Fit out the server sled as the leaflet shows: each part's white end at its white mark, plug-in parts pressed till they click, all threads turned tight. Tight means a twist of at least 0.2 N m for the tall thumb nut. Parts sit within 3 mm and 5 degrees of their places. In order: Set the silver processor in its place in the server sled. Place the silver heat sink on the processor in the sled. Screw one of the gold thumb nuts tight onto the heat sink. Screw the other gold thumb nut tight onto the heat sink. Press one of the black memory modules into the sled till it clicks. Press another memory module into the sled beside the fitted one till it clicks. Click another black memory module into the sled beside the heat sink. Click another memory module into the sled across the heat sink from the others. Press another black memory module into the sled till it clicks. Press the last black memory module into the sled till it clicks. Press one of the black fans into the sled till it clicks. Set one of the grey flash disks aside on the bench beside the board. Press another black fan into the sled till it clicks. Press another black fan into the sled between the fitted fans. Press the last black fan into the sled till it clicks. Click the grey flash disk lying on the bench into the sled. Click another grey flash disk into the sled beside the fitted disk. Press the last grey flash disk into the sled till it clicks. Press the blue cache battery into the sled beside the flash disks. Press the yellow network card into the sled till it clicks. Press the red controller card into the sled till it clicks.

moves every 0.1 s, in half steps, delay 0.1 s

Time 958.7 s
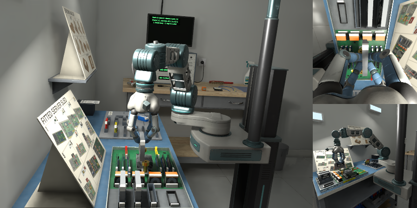C513 R496581470500600500422500563019t500482656i520500656m500519657r481500656e522517534

R536524389i464501475r537501474
R530542405i464501475r537501474
R524554426i464501475r537501474
R514546450i464501475r537501474e506538457
R508530471i464501475r537501474
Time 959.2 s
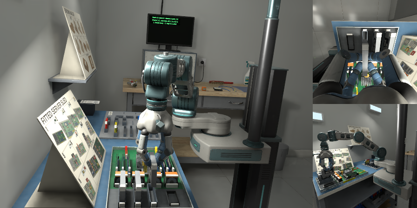C513 R505591445500600501422500563019t500482656i520500656m500519657r481500656e525527513

R505514488i464501475r537501474
R501504498i464501475r537501474
Ri464501475r537501474
Ri464501475r537501474
Ri464501475r537501474
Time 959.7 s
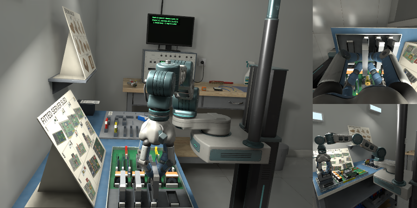C513 R506594442500600500422500563019t500482656i520500656m500519657r481500656e525529512

R496500501501500502500i464501475r537501474
R494502502503500503500i464502475r537502474
R496506501i464502475r537502474
R498508501501500504500i464502475r537502474
R499510502i464502475r537502474
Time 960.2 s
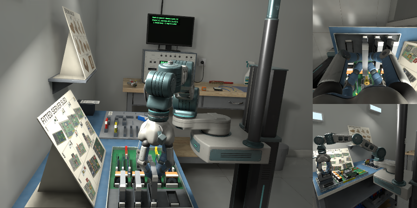C513 R505595442498600501422498563019t500482656i520500656m500519657r481500656e526529511

R502512501i464502475r537502474
R500514500i464502475r537502474
R498514501i463502474r537502473
R498518501i463502474r537502473
R501520502i464502474m500461471r537502474
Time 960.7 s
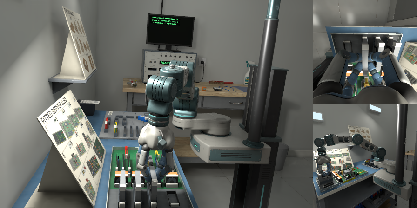C513 R505599442497600501422497563019t500482656i520500656m500520657r481500656e526530511

R501522502i464502474r537502474
R498522501i464502474m500461472r537502474
R498524501i464502475r537502474
R500530500i464502475r537502474e497520497
R498530501t500524485
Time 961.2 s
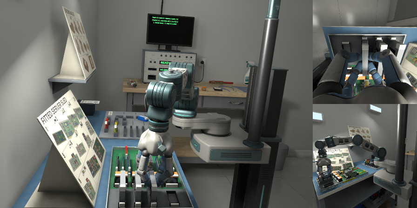C513 R505602442497600500422497563019t500482656i520500656m500519657r481500656e526532511

hold
R499522502
R499512502
R499506502
R499502502
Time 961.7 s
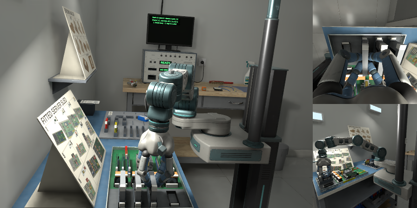C513 R505602442497600501422497563019t500482656i520500656m500519657r481500656e526532511

R499500502
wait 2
Rt500513493i480500489m500479488r520500489
Rt500499500i499500500m500499500r499500500
R499502502t500498500i502500500m500502500r498500500
Rt500496500i504500500m500504500r496500500
Rt500494500i506500500m500507500r494500500
Rt500493501i507500500m500507500r493500500
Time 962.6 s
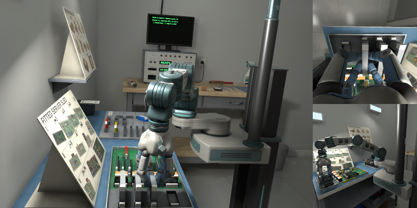C513 R505602443497600501422497563026t500478656i524500657m500523657r478500657e526532511

Rt500494501i505500501r493500501
Rt500498501i501500501m500502500r497500501
R500494500
R500484500
R500476500r501500500
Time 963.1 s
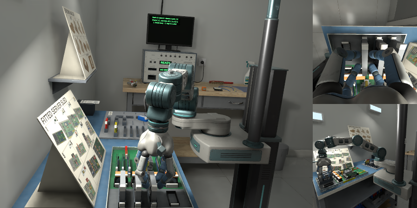C513 R505602443497600501422497563038t500472657i528500658m500529657r471500658e526531511

R500472500
R500476500
hold
hold
R500500500
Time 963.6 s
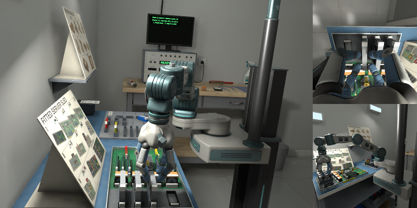C513 R505596443497600501422497563038t500472657i528500658m500529657r472500658e527529511

hold
hold
R499492511500498500500t500493500i507500500m500507500r493500500
R499486523
R497488547499496498500r494500500
R495494568499492498500t500498500
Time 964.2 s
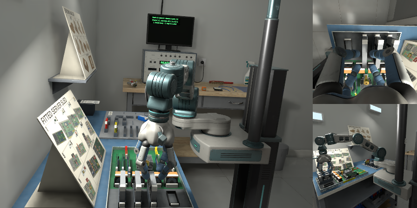C513 R505595446497600501421497562049t500466657i533500658m500534657r466500658e526526516

R492498594500490500500
R493498611500488500500
R495498623502486499500
R494498627501486498500
R494498627501486498500
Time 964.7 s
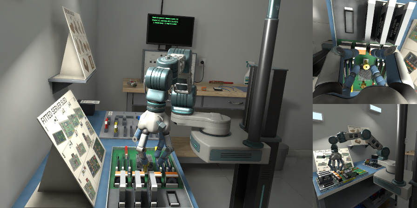C513 R503594474497600501415497553052t500465657i535500658m500536657r465500658e527515544

R492498628502486499500
R492500628500486500500
R492500628500486500500
R492498628501486498500e527474598
R492498628501486498500e532482595
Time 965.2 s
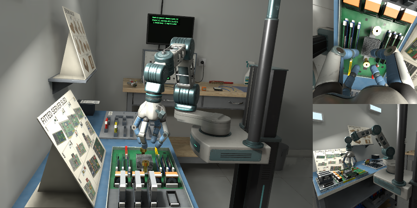C513 R500594504497600499409497542052t500465657i535500658m500536657r465500658e531506567

R492500628502486499500
R492500628500488500500
R491500626500488500500
R492498628502486499500
R492498628501486498500
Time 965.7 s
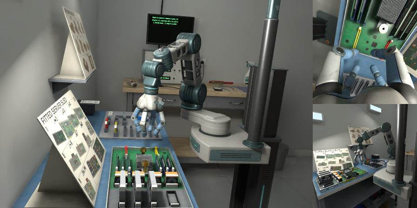C513 R498594542497600498404498529052t500465657i535500658m500536657r465500658e544500596

R491500626501486498500
R492500628500486500500
R492500628500488500500
R492500628502488499500
R491500626502486499500
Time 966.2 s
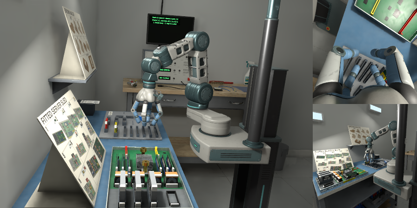C513 R495594577498600497401498517052t500465657i535500658m500536657r465500658e555498610

R493500625502486499500
R494500627502486499500
R492500628502486499500
R489498626500486500500
R491500626501486502500
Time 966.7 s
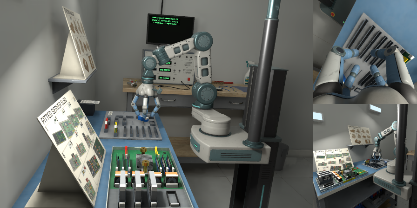C513 R493594611499600497400499503052t500465657i535500658m500536657r465500658e559498617

R491502626502486501500e491512532
R493512623502486499500
R493526617502488499500
R492546600502490501500
R494556579502492501500
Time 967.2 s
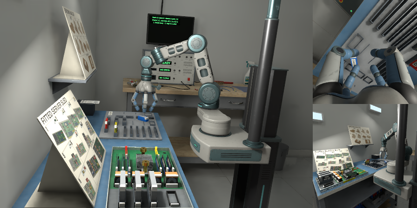C513 R491598643499600497400499491052t500465657i535500658m500536657r465500658e553503627

R497548553502494501500
R496532530
R497516511
R499504502
hold
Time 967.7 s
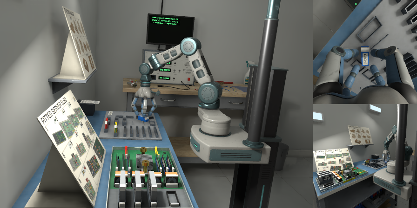C513 R490607654499600497401498487052t500465657i535500658m500536657r465500658e548506631

hold
hold
hold
R499506498500498500500
R501512496
R501518496498498501500
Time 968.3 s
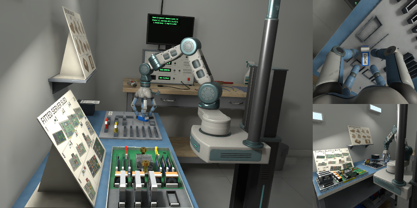C513 R490608654498600498401498487052t500465657i535500658m500536657r465500658e548506631

R501520498
R500516500
R500510500
hold
hold
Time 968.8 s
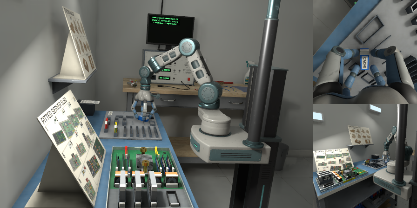C513 R490612653498600497401498486052t500465657i535500658m500536657r465500658e547507632

hold
Rt500505500i494500500m500495500r505500500
hold
Rt500505500i494500500m500495500r505500500
Rt500505500i494500500m500495500r505500500
Rt500505500i494500500m500495500r505500500
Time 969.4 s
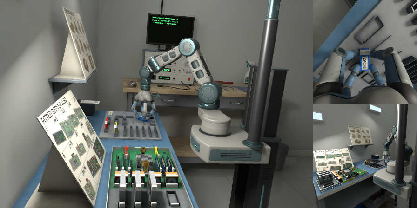C513 R490612653498600497401498486040t500471658i529500658m500530657r470500658e547507632

Rt500500499i499500500m500495500r505500500
Rt500505498i491500496m500493497r508500497
Rt500515494i477500489m500479490r521500490
Rt500523489i465500480m500468482r533500481
Rt500524487i463500477m500466479r535500478
Rt500523488i464500478r534500479
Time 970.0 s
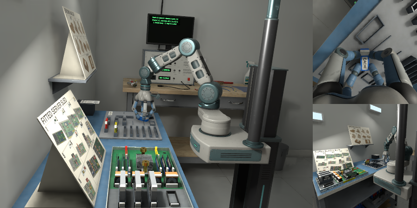C513 R490612653498600497401498486034t500474657i526500657m500526657r474500657e547507632

Rm500467480
hold
hold
R500490500
R501476496
R503456482500502500500
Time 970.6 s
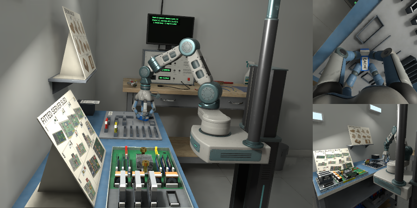C513 R490609653498600497401498486033t500474656i525500657m500526656r474500657e548506631

R504444465500504500500
R507448439500506500500
R511464417500508500500
R515482395500512500500
R517494380499514498500
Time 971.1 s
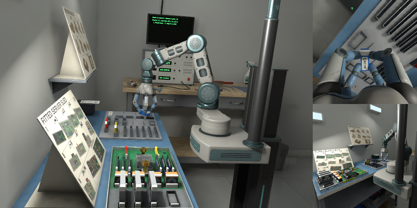C513 R493599635497600498400497493033t500474656i525500657m500526656r474500657e557500622

R518498372499514498500
R518500370499514498500
R518500370498514501500
R518500370498514501500
R520498369498514499500
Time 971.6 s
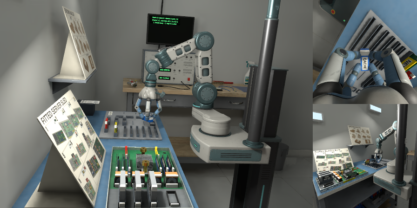C513 R498599600497600498400497507033t500474656i525500657m500526656r474500657e561497614

R520498369498514499500
R518500370498514499500e476506474
R518500370498514501500
R520500369498514501500
R515500368498514499500
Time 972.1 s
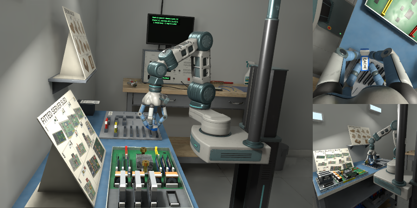C513 R503598569497600498402497519033t500474656i525500657m500526656r474500657e557498609

R516500370499516498500
R520498369500516500500
R520500369498514501500
R518500370498514501500
R518500372498514501500
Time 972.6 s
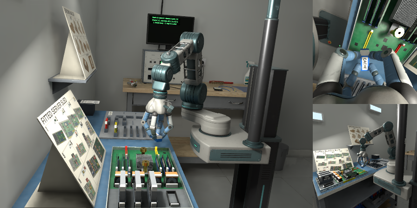C513 R509598531497600499406498533033t500474656i525500657m500526656r474500657e542501588

R518500370498514501500e471528410
R518500372498514501500
R518498372498514501500
R518500370498514501500
R518500370498514501500
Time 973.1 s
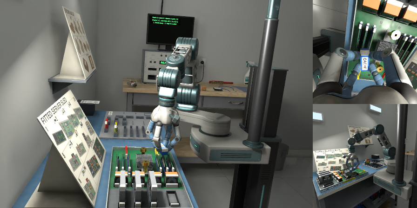C513 R514598495497600500411497546033t500474656i525500657m500526656r474500657e535509561

R518500372498514501500
R516500372498514501500
R518500372498514501500t500522489i464499477m501467480r533499479e495550393
R519500375498514501500i464499477m501467480r533499479
R515504389498514501500i464499477m501467480r533499480
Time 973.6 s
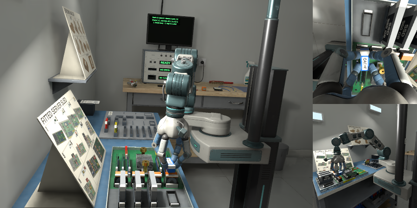C513 R520598461497600500418498557033t500474656i525500657m500526656r474500657e533521531

R511512405498510501500
R509528433498506501500i464499478m501467481r533499480
R506542457498504501500i464499478m501467481r533499480
R502540479i464499477m501467480r533499480
R500530492498502501500i464499477m501467480r533499480
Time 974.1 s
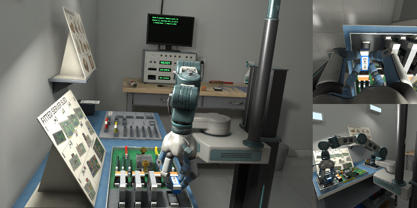C513 R522606444497600500422498562033t500474656i525500657m500526656r474500657e533530515

R500514500i464499477m501467480r533499479
R499504502i464499477m501467480r533499479
Ri464499477m501467480r533499480
Ri464499477m501467480r533499480
Ri464499477m501467480r533499480
R496502501i464499477m502467480r533499479
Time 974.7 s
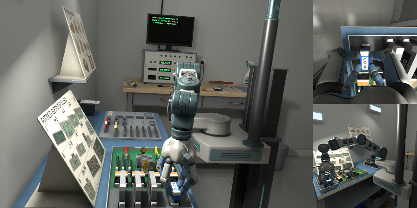C513 R522608444497600499422498563033t500474656i525500657m500526656r474500657e533530515

R494504500500502500500i464499477m502467480r533499479
R494508500i464499477m502467480r533498480
R498508499i464498477m502467480r533498480
R500510500i464498477m502467480r533498480
R501512502i464498477m502467480r533498479
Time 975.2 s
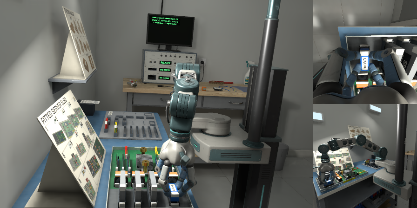C513 R521610444497600499423498563033t500474656i525500657m500526656r474500657e533531515

R501514502i464498477m502467480r533498479
R500514500i464498477m502467480r533498480
R500518500i464498477m502467480r533498480
R501516502t500521489i464498477m502467480r533498480
R500524500500500500500i464498477m502467480r533498480
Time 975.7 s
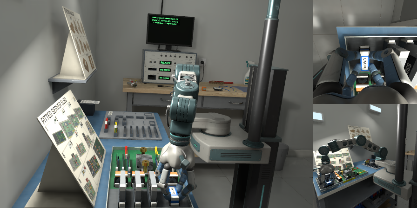C513 R521612444497600499423498563033t500474656i525500657m500526656r475500656e532532514

R498530501i464498477m502467480r533498480
R498532501t500522488i465500478
hold
R500524500
R501514502
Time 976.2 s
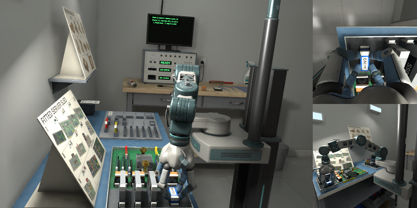C513 R521612444497600499423498564033t500474656i525500657m500526656r474500656e532532514

R501508502
R501502502
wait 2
Rt500512495i481500491m500482492r518500492
Rt500499500i499500500m500499500r499500500
Rt500498500i502500500m500502500r498500500
Rt500496500i504500500m500504500r496500500
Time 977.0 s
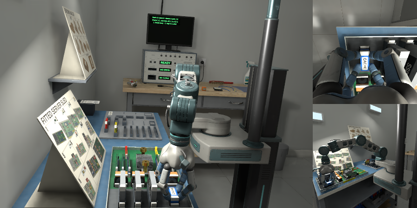C513 R521612444497600499423498563036t500472656i527500657m500527657r473500656e532532515

Rt500496500m500504500r496500500
R500502500t500497500i503500500m500503500
Rt500499500
hold
R500494500t500499501i503500500m500502500r499500501
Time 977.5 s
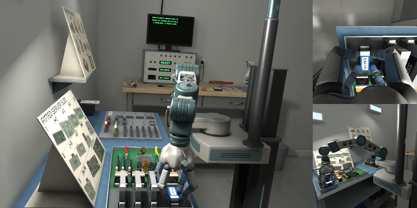C513 R521613444497600499423498563044t500468656i531500657m500531657r469500656e532532514

R500484500t500498501i503500500m500503500r498500501
R500478500t500498501i503500500r497500501
R500478500t500498500e501496504
R500484500e501504502
Rt500499500e501502502
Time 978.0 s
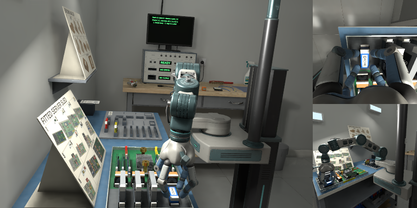C513 R521609444497600499423498563049t500466657i534500657m500534657r466500657e533531515

hold
R500500500
hold
R499494502t500509500i495500500m500491500r504500500
R497484505
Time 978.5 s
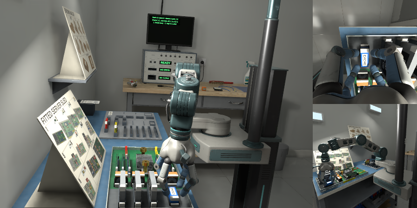C513 R521608444497600499423498563049t500466657i534500657m500534657r466500657e533531515

R494468516t500505500i495500500m500496500r505500500
R487448533t500503500i495500500m500497500r505500500
R477444555i495500500r504500500
R467454579t500502499i497500499m500497499r503500499
R458472598t500509497i487500495m500487495r513500495
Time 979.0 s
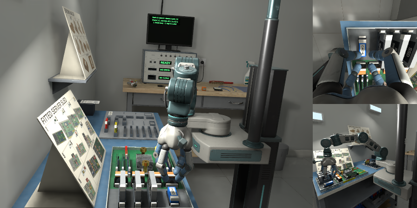C513 R517597453497600499423498563032t500475657i526500657m500526657r473500657e531522527

R452486612t500502499i496500499m500497499r504500499
R448496620t500506498i490500496m500491497r510500496
R448500622t500495502i506500503m500506503r495500503
R448500622e497476595
R448500620501500498500m500507503e498480590
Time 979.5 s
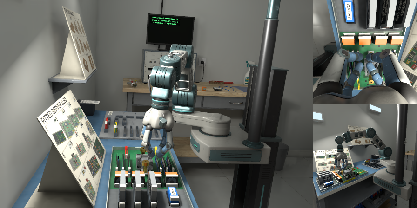C513 R504595484497600499423498563023t500478656i520500656m500520655r479500655e529513554

R448500620e500480585
R448500620501502498500e501480579
R450500621503502497500e504484576
R448498620
R448498620501500498500
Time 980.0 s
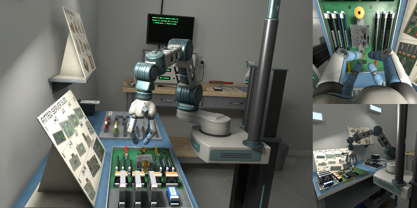C513 R489595516499600499423499564031t500475657i525500658m500525657r475500658e529508576

R448500622
R448502622
R448500620
R448500620
R448500620
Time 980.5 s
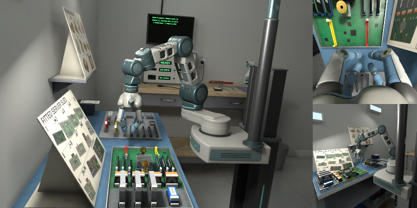C513 R475595548500600499423500564031t500475657i525500658m500525657r475500658e530505591

R450500619
R451500617e487514541
R456504605
R464512588
R471520565
